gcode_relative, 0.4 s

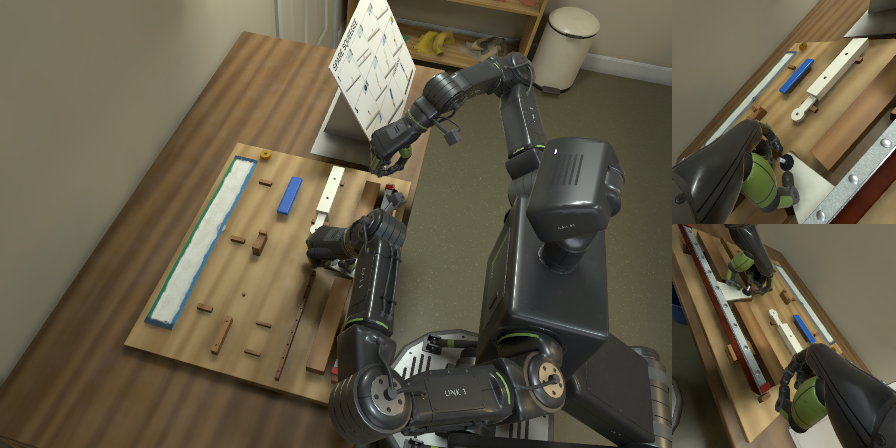R 366 -206 67, 0 1 -100, 84 54 0, 0, tips 17 40 106, 20 51 107, 6 44 68, -10 42 61, -22 40 54. L 427 38 33, -1 0 -100, -96 26 1, 18, tips 17 -24 107, 17 -70 108, 6 -43 68, -10 -41 60, -21 -40 54. Base. Camera 289 621 945, 13 -59 -79, -96 -27 4

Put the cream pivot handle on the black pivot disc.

T1 G91 G1 X0.0 Y0.0 Z0.0 A0.0 B0.0 C0.0 S0.1
T2 G91 G1 X0.3 Y-1.7 Z17.5 A0.0 B0.0 C0.0 S18.7
T2 M100 (middle) 0.0 0.7 3.7
T2 M100 (ring) 0.1 0.0 2.3
T2 M100 (little) -0.6 -0.5 3.7
